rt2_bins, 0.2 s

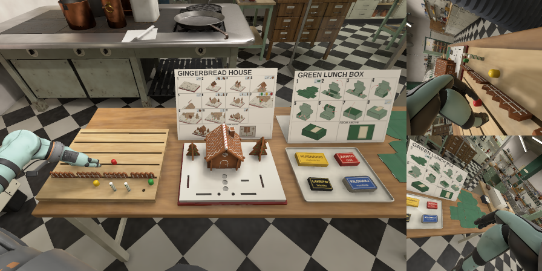R 395 -384 1277, -1 0 -100, 91 -42 -1, 81, tips 13 -10 103, 18 89 104, 3 90 105. L 324 563 918, 46 9 -88, -19 98 0, 17, tips 13 -18 105, 13 -60 106, 6 -36 62. Base. Camera 84 32 1487, 65 27 -71, 37 -93 -1

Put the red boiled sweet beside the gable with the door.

0 128 128 128 128 128 128 0 128 128 128 128 128 128 128 128 128 129 127 130 128 128 128 200 128 128 128 128 128 128 128 128 128 128 128 128
